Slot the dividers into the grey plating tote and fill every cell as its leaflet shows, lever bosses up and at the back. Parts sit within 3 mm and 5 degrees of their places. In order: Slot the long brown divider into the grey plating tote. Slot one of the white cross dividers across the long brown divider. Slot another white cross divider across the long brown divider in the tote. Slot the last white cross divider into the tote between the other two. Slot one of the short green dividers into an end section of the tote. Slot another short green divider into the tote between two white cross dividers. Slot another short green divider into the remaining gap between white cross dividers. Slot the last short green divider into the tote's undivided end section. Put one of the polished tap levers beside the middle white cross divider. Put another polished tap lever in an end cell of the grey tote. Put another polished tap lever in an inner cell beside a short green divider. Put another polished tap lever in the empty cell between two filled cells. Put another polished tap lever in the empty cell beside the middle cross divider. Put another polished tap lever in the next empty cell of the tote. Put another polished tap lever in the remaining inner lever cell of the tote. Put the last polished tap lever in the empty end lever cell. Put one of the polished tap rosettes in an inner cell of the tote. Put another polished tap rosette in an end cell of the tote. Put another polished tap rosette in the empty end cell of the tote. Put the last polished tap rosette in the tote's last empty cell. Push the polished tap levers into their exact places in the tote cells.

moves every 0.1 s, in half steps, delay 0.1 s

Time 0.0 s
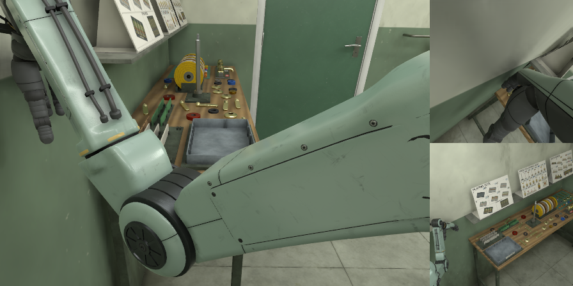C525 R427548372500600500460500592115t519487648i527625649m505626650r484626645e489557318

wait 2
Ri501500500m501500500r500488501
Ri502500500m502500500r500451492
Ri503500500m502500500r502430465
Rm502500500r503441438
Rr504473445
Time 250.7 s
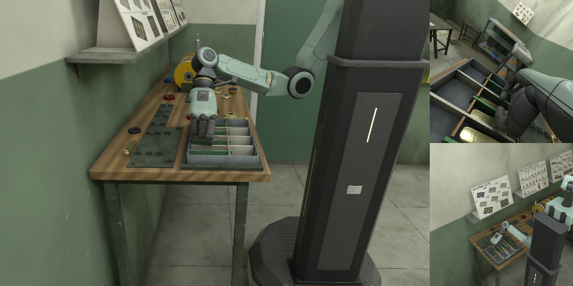C525 R496595450500600493497493400008t522535630i526571631m508554576r486552567e573560505

R500502500t500496499i498507499m500498509r500499506
Rt500499499m500499508r500499507
Rt500502499m499500505r500499506
Rm499501504r500498505
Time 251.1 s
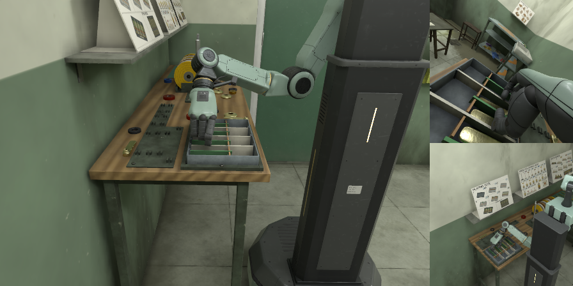C525 R496595450500600493497493400015t522531629i524579630m508552586r486550574e573560505

hold
Rm500500501
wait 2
R503496500
R502490499
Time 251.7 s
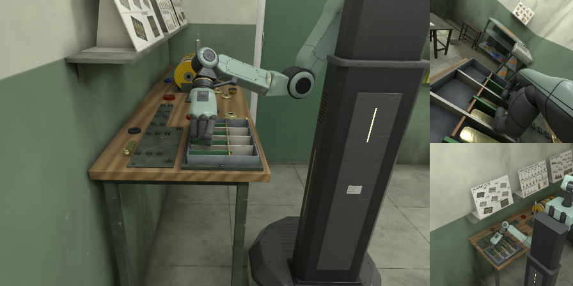C525 R496595450500600493497493400013t522533628i523579630m508552589r486548579e573560505

R500482500
R500476500
R500480500
hold
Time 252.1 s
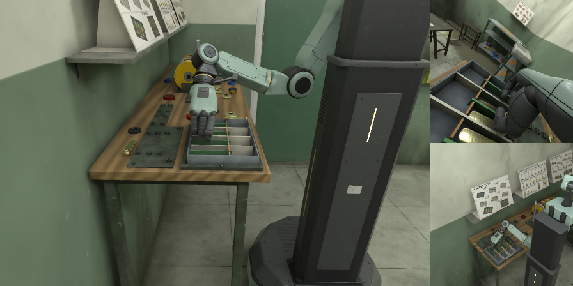C525 R496591450500600493497493400013t522533628i523579630m508552589r486548579e572560505

hold
hold
R478496502496508498500t500497500i499503500
R454492505491518495500t501494501i499506500
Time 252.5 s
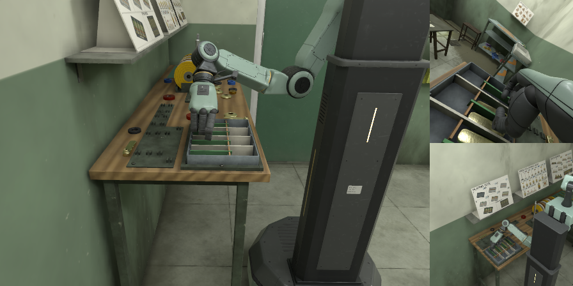C525 R496590450500600493497493400013t522533628i523579630m508552589r486548579e572560505

R431492505486528493500t501494501i499506500
R414492507485540492500t500496500
R393494506484554490500
R380498507487568490500
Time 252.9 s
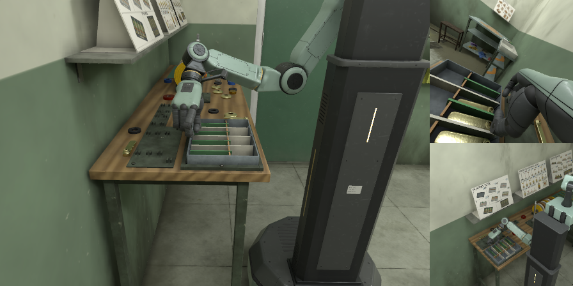C525 R485589450502599485480486403022t522528629i522585630m508552589r486548579e565556506

R385506506494576492500
R393512503502578496500
R412516501509572498500
R428520498513568500500
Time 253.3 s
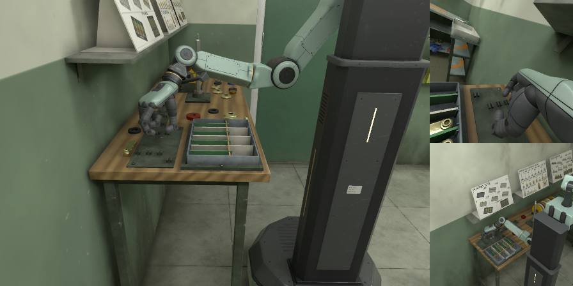C525 R457590452500597478429485432023t522527629i522586630m508552589r486548579e559551505

R438522497516564500500
R445524497519560497500
R451520497519554497500
R458516496516544500500
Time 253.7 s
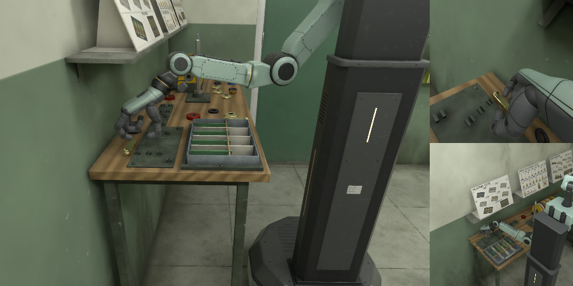C525 R442595452497599489404494471023t522527629i522586630m508552589r486548579e554546497

R469514497513532500500
R480510498508522501500
R490504501507514502500
hold
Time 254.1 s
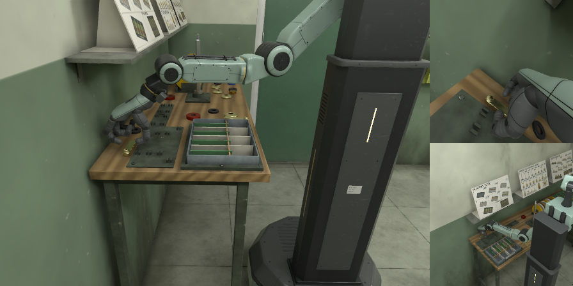C525 R435598452497600498400497496023t522527629i522586630m508552589r486548579e547537489

hold
R500500500
hold
hold
R500508500t500503500i500497500
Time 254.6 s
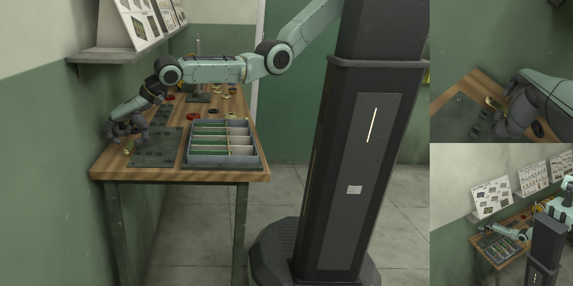C525 R434598452496600500400496499023t522527629i522586630m508552589r486548579e547536488

R501518502t500505500i500495500
R500518503
R500514503i500495500
R500508500i500495500
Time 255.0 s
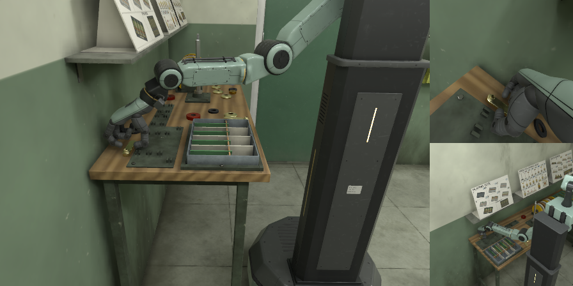C525 R435601452496600501400496499017t522531629i523582631m508552589r486548579e547536488

R501506502t500501500i500495500
R500504500t500502500i500495500
R500502500t501504500i501495500
Ri501495500
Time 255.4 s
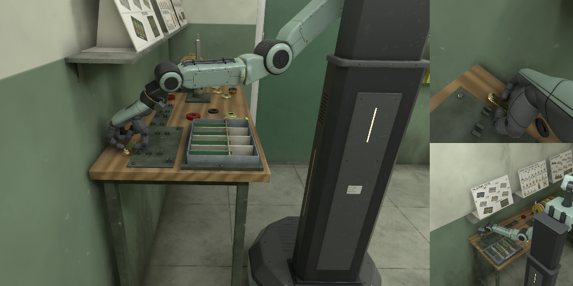C525 R434603453496600500400496499013t522532629i523577631m508552589r486548579e546536488

Rt500504500i501495500
Rt500503500i500498500
Rt500501499i500497498
Rt500502498i500496497m500500498r500500499
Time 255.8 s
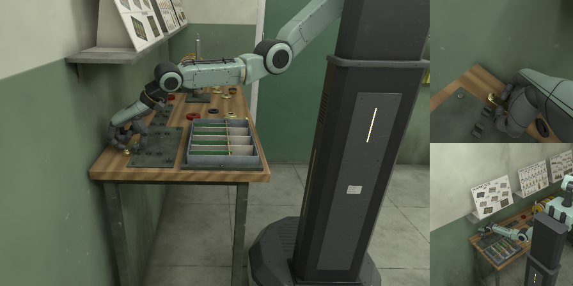C525 R434603453496600500400496499006t522537629i524572631m508552589r486548579e546536488

Rt500503499i501495498r500501498
Ri501495498m500500497r500501497
Rt500504498i501494498m500500497
Rt500506497i501493497r500500498
Rm500500498r500500498
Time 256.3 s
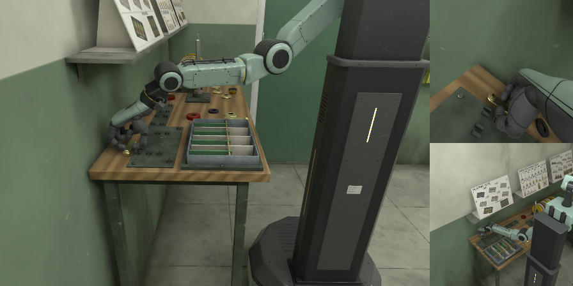C525 R434603453496600500400496499006t523536629i524571631m508552586r486549577e546536488

hold
Rt501507497i502492496m500500498r500500498
hold
Rt501509497i502490496
R501498502
R504482505500502500500t500510496i501490495m500500499r500501499
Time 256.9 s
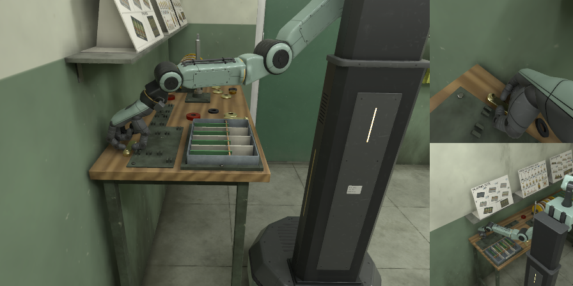C525 R434603453496600500400496499006t523536629i525571631m508552583r486549573e546536488

R506464513501508502500
R514456535504522507500t501513494i502488494m500501498r500501499
R526460562505536512500
R537464584507550515500t501514493i502487493r500500499
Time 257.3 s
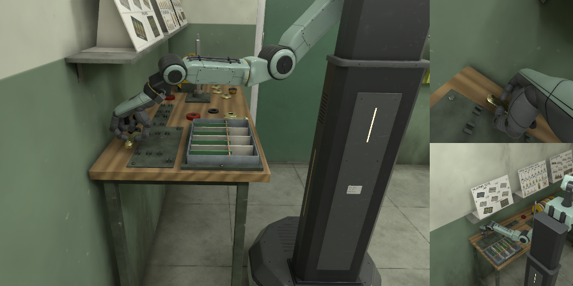C525 R437596458493600502401493510006t522536630i525571632m508553581r486550572e550540490

R541466599509560516500
R542468603510564518500t502516493i502486492m500500499r500500499
R541470604510566518500
R542474606509566516500t502517492i503485491m500500498r500500499
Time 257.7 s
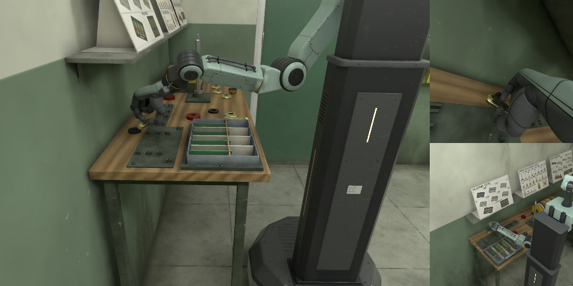C525 R445589480483598513417479551007t522536630i524570632m508553580r486550571e561550493

R541480611506566513500
R541490617502568509500t502518491i503484491r500501498
R541498620498568504500
R541510620493566501500t503519490i503483490m500500499
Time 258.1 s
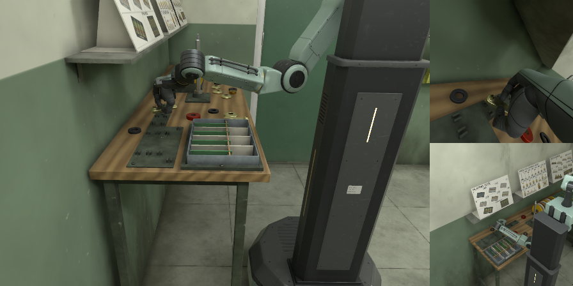C525 R455586505483596523454472584006t522537630i526570632m508553579r486551570e563553496

R539520621487564497500
R539532621482562494500t503520489i502482488m500500499r500500499
R537538618478558492500
R532536606478552492500
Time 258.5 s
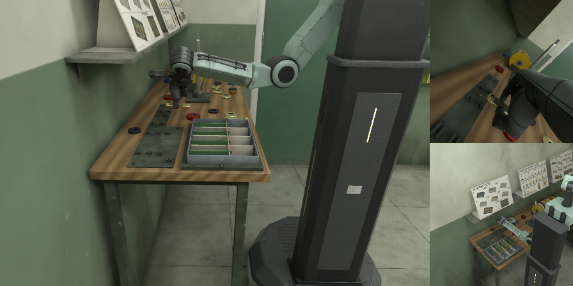C525 R464591530494598516497484599006t523536630i524570632m508553578r486551569e558551504

R528532589481542493500t502522488i504481488m500501499
R519532560488528495500
R513534534495516497500
R506524516
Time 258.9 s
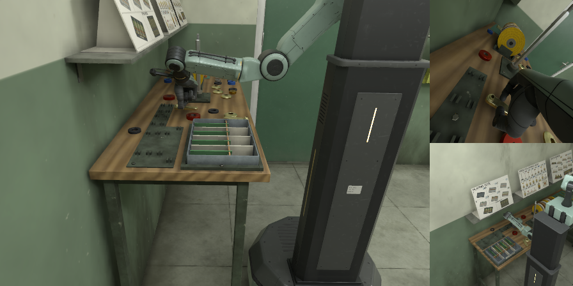C525 R470600547501600504524496597007t522537630i525570632m508554577r486551568e552547515

R501512504500502500500
hold
R500502500
hold
hold
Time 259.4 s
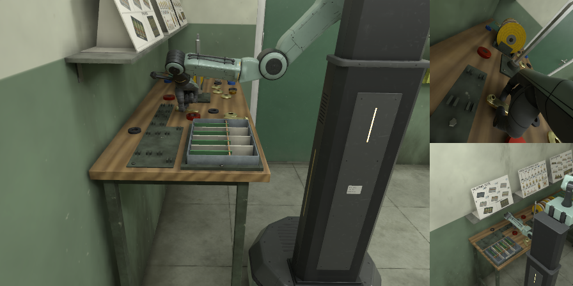C525 R470602548501600504526496597007t521537630i525570632m508554577r486551568e551546516

R500498500
hold
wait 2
R500500500t503513493i502488493
Rt500502499i500498499
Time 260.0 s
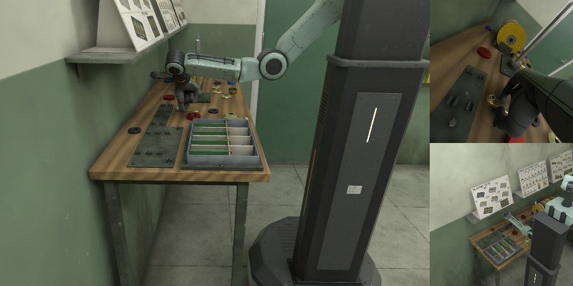C525 R470602548501600504526496597007t521537630i525570632m508554577r486551568e551546516

Rt500499500i500501500
Ri499501500
Rt500498500i500502500
Rt500498500
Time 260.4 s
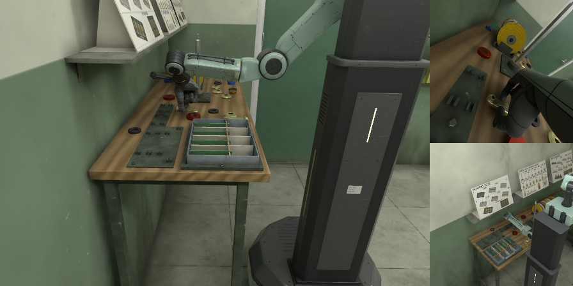C525 R470602548501600504526496597008t521536630i525571632m508554577r486551568e551546516

Rt500497499i499506499m500499505r500499504
Rt500495499i498508499m500500507r500498507
Rt501492501i498510499m500500507r500497508
Rt500491501i498509499m500500506r500499506
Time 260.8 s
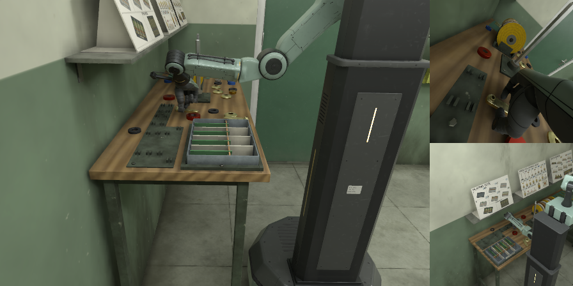C525 R470602548502600504526496597015t521531629i524578631m508554582r486549574e551546516

Rt501495499m500499505r500500504
Rt500499499m500499504
Rt501502499m500499503r500500502
Rt500501500
hold
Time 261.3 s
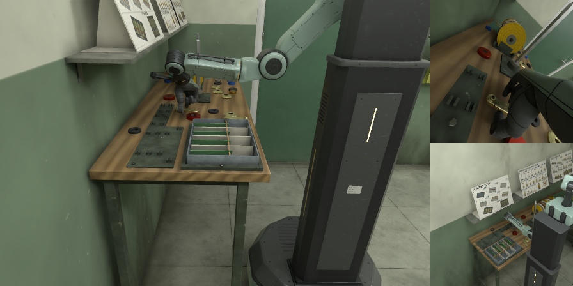C525 R470602548502600504526496597024t522526629i522586630m508552589r486549579e551546516

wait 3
R502494499500498500500
R503478500500490500500
R503470500501478502500
R502480499501462502500
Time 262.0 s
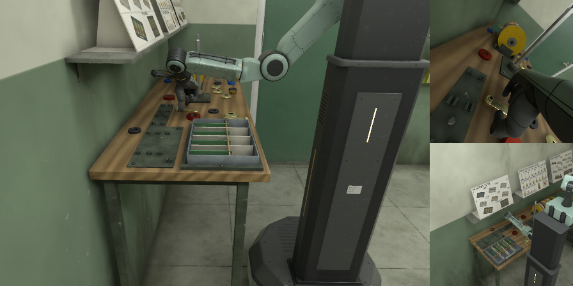C525 R470600548501600504522496597023t522526629i522586630m508552590r486549580e553547516

R503494497501446502500
R504498499503432503500
R504500499503424503500
R504500499503422503500
